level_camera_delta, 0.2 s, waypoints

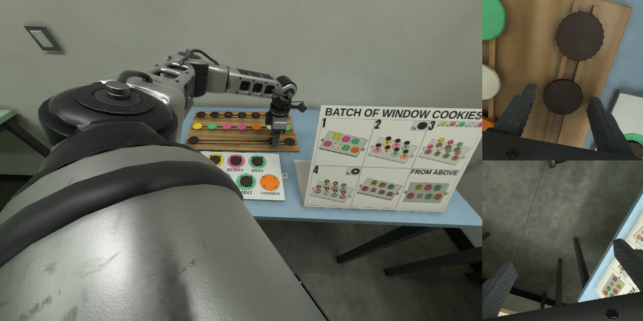R 306 99 -61, 0 100 0, -54 0 84, 110. L 133 468 510, 0 100 0, -4 0 -100, 58. Base. Head 57 50. Camera 500, 0 77 64, 100 0 0

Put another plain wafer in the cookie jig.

R500500500 L500503500500500500500 B500500500 E500500
